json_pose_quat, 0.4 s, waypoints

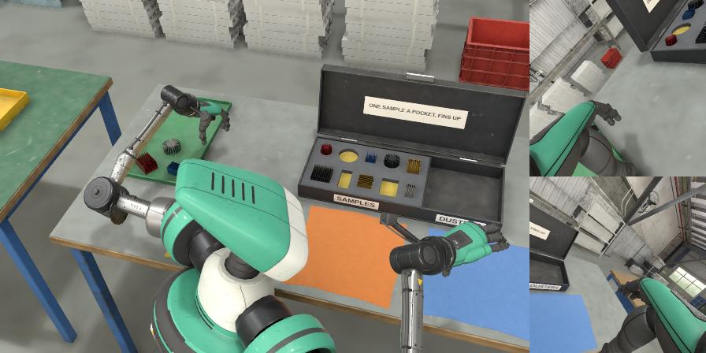R 498 -250 316, 43 0 -90, 90 0 43, 96, tips 15 -12 123, 21 106 124, 4 106 125, -13 107 122, -28 104 102. L 316 584 115, 0 -1 -100, -96 -28 0, 72, tips 15 -3 125, 24 -90 126, 6 -90 125, -10 -40 66, -21 -39 60. Base. Camera -150 -657 1253, 32 62 -71, 86 -50 -6
{"right": {"position": [0.498, -0.250, 0.316], "rotation": [0.154, 0.691, 0.689, 0.157], "gripper": 0.096, "thumb": [0.015, -0.012, 0.123], "index": [0.021, 0.106, 0.124], "middle": [0.004, 0.106, 0.125], "ring": [-0.013, 0.107, 0.122], "little": [-0.028, 0.104, 0.102]}, "left": {"position": [0.316, 0.584, 0.115], "rotation": [0.001, 0.800, -0.600, 0.003], "gripper": 0.072, "thumb": [0.015, -0.003, 0.125], "index": [0.024, -0.090, 0.126], "middle": [0.006, -0.090, 0.125], "ring": [-0.010, -0.040, 0.066], "little": [-0.021, -0.039, 0.060]}, "base": [0.000, 0.000, 0.000]}

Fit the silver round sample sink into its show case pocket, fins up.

{"right": {"position": [0.498, -0.250, 0.315]}, "left": {"position": [0.257, 0.651, 0.104], "rotation": [0.001, 0.847, -0.532, -0.002], "index": [0.024, -0.089, 0.126], "ring": [-0.010, -0.040, 0.065]}}
